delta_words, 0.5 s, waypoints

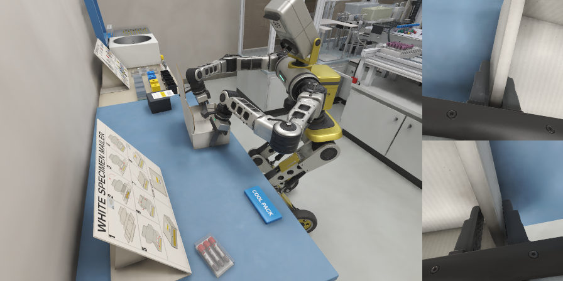R -43 586 1038, 22 98 0, -25 5 97, 26. L -15 595 805, -35 93 -9, -24 0 97, 9. Base. Camera 1399, -2 59 81, 100 3 0

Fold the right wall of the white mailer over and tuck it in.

R right 2 down 4 away 8 tipaway 5 tipright 8 close 13 L left 1 down 7 near 1 tipleft 1 close 9 B500500500
